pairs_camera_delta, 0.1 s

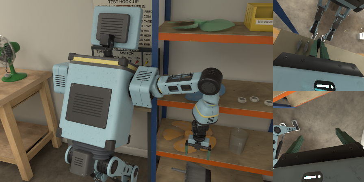R 353 374 1258, 3 90 43, 93 13 -34, 110. L -53 36 1570, -10 96 -25, -99 -6 16, 11. Base. Camera 1611, -3 -90 -44

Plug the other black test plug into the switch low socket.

R: position x=+0 y=+0 z=+0 | L: position x=-11 y=-38 z=+1 rotation rx=-1.0 ry=-15.0 rz=-7.4 grip=-10 | base forward=+0 left=+0 turn_left=+0.0
